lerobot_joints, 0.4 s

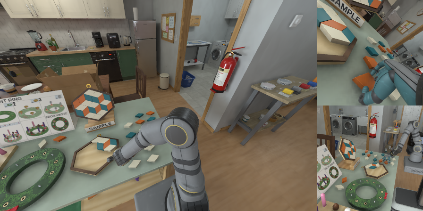R joints 15 20 58 135 -80 50 128, 379 155 812, 1 0 -100, 91 -42 0, 21, tips 14 15 91, 14 61 91, 5 37 59. Torso joints 465. Base. Camera 19 127 1449, 72 -30 -63, -38 -93 0
{"j1.pos": 14.8, "j2.pos": 19.8, "j3.pos": 57.9, "j4.pos": 134.7, "j5.pos": -79.5, "j6.pos": 50.4, "j7.pos": 128.0, "grip.pos": 26, "thumb_x.pos": 13.7, "thumb_y.pos": 15.4, "thumb_z.pos": 90.9, "index_x.pos": 13.8, "index_y.pos": 61.3, "index_z.pos": 91.4, "middle_x.pos": 5.4, "middle_y.pos": 37.0, "middle_z.pos": 59.3, "t1.pos": 465.3, "forward.pos": 0.0, "left.pos": 0.0, "turn_left.pos": 0.0}

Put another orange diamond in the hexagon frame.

{"j1.pos": 22.8, "j2.pos": 8.6, "j3.pos": 64.9, "j4.pos": 132.6, "j5.pos": -65.9, "j6.pos": 42.1, "j7.pos": 108.2, "grip.pos": 8, "thumb_x.pos": 13.7, "thumb_y.pos": 18.9, "thumb_z.pos": 89.7, "index_x.pos": 13.9, "index_y.pos": 56.9, "index_z.pos": 90.1, "middle_x.pos": 5.4, "middle_y.pos": 37.0, "middle_z.pos": 56.7, "t1.pos": 465.3, "forward.pos": 0.1, "left.pos": 0.1, "turn_left.pos": 0.0}
